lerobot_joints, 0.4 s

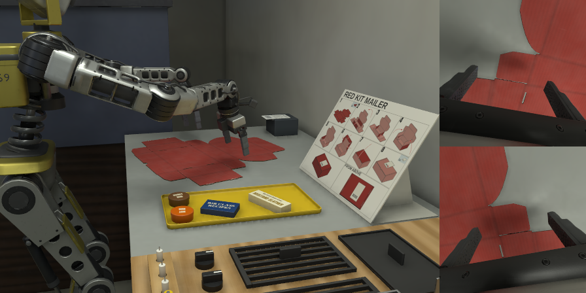R joints 66 8 -65 53 56 -75 30, 612 -48 76, 25 15 -96, 18 -98 -11, 110. L joints 59 45 -61 75 68 -81 36, 548 301 76, 15 -8 -99, 18 -98 11, 110. Torso joints 418. Base. Camera 140 -1295 465, 30 91 -28, 95 -32 -1
{"right_j1.pos": 66.0, "right_j2.pos": 8.2, "right_j3.pos": -64.8, "right_j4.pos": 53.0, "right_j5.pos": 55.9, "right_j6.pos": -74.5, "right_j7.pos": 29.9, "right_grip.pos": 100, "left_j1.pos": 59.4, "left_j2.pos": 45.1, "left_j3.pos": -60.8, "left_j4.pos": 75.4, "left_j5.pos": 68.4, "left_j6.pos": -80.7, "left_j7.pos": 35.8, "left_grip.pos": 100, "t1.pos": 417.8, "forward.pos": 0.0, "left.pos": 0.0, "turn_left.pos": 0.0}

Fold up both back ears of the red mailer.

{"right_j1.pos": 65.8, "right_j2.pos": 7.8, "right_j3.pos": -64.9, "right_j4.pos": 51.9, "right_j5.pos": 55.8, "right_j6.pos": -73.9, "right_j7.pos": 29.4, "right_grip.pos": 78, "left_j1.pos": 59.0, "left_j2.pos": 44.6, "left_j3.pos": -61.0, "left_j4.pos": 74.4, "left_j5.pos": 68.2, "left_j6.pos": -80.0, "left_j7.pos": 34.9, "left_grip.pos": 78, "t1.pos": 417.8, "forward.pos": -0.1, "left.pos": 0.0, "turn_left.pos": 0.0}
